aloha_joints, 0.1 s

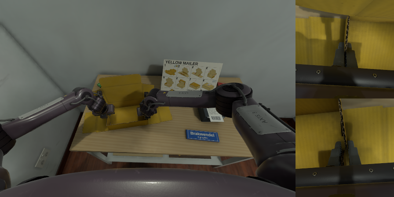R joints 68 12 -107 77 -48 -35 139, 514 13 18, 40 7 -92, 16 -99 0, 13. L joints 44 51 -67 94 -60 -38 123, 492 249 37, 27 4 -96, 13 -99 0, 2. Torso joints 798. Base. Head 0 54. Camera 125 1 719, 58 0 -81, 0 -100 0
[0.760, 0.884, -1.177, 1.633, -1.052, -0.660, 2.143, 0.02, 1.193, 0.205, -1.871, 1.349, -0.840, -0.611, 2.426, 0.12, 0.798, 0.000, 0.000, 0.000, 0.001, 0.949]

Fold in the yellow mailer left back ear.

[0.770, 0.873, -1.171, 1.606, -1.080, -0.634, 2.135, 0.00, 1.187, 0.188, -1.873, 1.303, -0.818, -0.595, 2.398, 0.12, 0.798, 0.000, 0.000, 0.000, 0.002, 0.950]
